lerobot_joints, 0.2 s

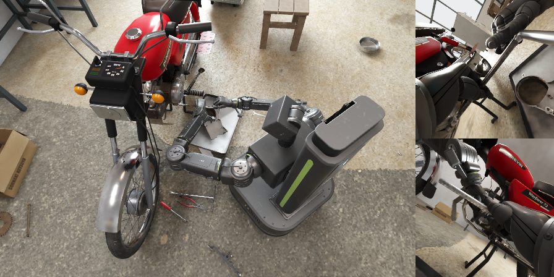R joints 36 31 -56 90 -12 11 64, 568 19 247, 44 73 -53, 36 39 85, 0, tips 53 82 65, 19 37 47, 4 41 53, -11 36 39, -24 37 42. L joints 81 41 -97 101 30 -36 44, 612 77 256, 42 -1 -91, -67 67 -32, 0, tips 10 -44 99, 18 -22 95, 5 -39 50, -8 -36 47, -18 -35 43. Torso joints 36. Base. Camera -214 489 1551, 42 -22 -88, -57 -82 -7
{"right_j1.pos": 36.2, "right_j2.pos": 30.9, "right_j3.pos": -56.0, "right_j4.pos": 90.2, "right_j5.pos": -12.2, "right_j6.pos": 11.1, "right_j7.pos": 63.6, "right_grip.pos": 0, "right_thumb_x.pos": 53.0, "right_thumb_y.pos": 81.9, "right_thumb_z.pos": 65.0, "right_index_x.pos": 18.9, "right_index_y.pos": 37.2, "right_index_z.pos": 46.8, "right_middle_x.pos": 4.1, "right_middle_y.pos": 41.0, "right_middle_z.pos": 52.7, "right_ring_x.pos": -10.9, "right_ring_y.pos": 35.6, "right_ring_z.pos": 39.1, "right_little_x.pos": -24.3, "right_little_y.pos": 37.4, "right_little_z.pos": 42.4, "left_j1.pos": 81.0, "left_j2.pos": 40.7, "left_j3.pos": -97.3, "left_j4.pos": 100.7, "left_j5.pos": 30.0, "left_j6.pos": -36.2, "left_j7.pos": 43.9, "left_grip.pos": 0, "left_thumb_x.pos": 10.0, "left_thumb_y.pos": -44.1, "left_thumb_z.pos": 99.5, "left_index_x.pos": 18.1, "left_index_y.pos": -22.2, "left_index_z.pos": 94.8, "left_middle_x.pos": 4.6, "left_middle_y.pos": -38.5, "left_middle_z.pos": 49.9, "left_ring_x.pos": -8.3, "left_ring_y.pos": -36.2, "left_ring_z.pos": 46.7, "left_little_x.pos": -18.3, "left_little_y.pos": -35.2, "left_little_z.pos": 42.7, "t1.pos": 35.6, "forward.pos": 0.0, "left.pos": 0.0, "turn_left.pos": 0.0}

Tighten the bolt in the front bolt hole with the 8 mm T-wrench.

{"right_j1.pos": 33.9, "right_j2.pos": 28.7, "right_j3.pos": -54.2, "right_j4.pos": 88.3, "right_j5.pos": -8.0, "right_j6.pos": 12.5, "right_j7.pos": 67.0, "right_grip.pos": 0, "right_thumb_x.pos": 53.3, "right_thumb_y.pos": 80.5, "right_thumb_z.pos": 66.8, "right_index_x.pos": 19.1, "right_index_y.pos": 39.7, "right_index_z.pos": 46.9, "right_middle_x.pos": 4.1, "right_middle_y.pos": 42.3, "right_middle_z.pos": 48.8, "right_ring_x.pos": -11.1, "right_ring_y.pos": 38.0, "right_ring_z.pos": 38.2, "right_little_x.pos": -24.7, "right_little_y.pos": 38.6, "right_little_z.pos": 42.0, "left_j1.pos": 81.4, "left_j2.pos": 41.0, "left_j3.pos": -97.6, "left_j4.pos": 100.3, "left_j5.pos": 31.0, "left_j6.pos": -35.3, "left_j7.pos": 43.2, "left_grip.pos": 0, "left_thumb_x.pos": 19.4, "left_thumb_y.pos": -79.4, "left_thumb_z.pos": 71.2, "left_index_x.pos": 23.3, "left_index_y.pos": -1.7, "left_index_z.pos": 72.1, "left_middle_x.pos": 5.2, "left_middle_y.pos": -37.8, "left_middle_z.pos": 52.2, "left_ring_x.pos": -8.4, "left_ring_y.pos": -36.4, "left_ring_z.pos": 47.3, "left_little_x.pos": -18.0, "left_little_y.pos": -35.2, "left_little_z.pos": 42.7, "t1.pos": 35.6, "forward.pos": 0.1, "left.pos": 0.1, "turn_left.pos": 0.0}
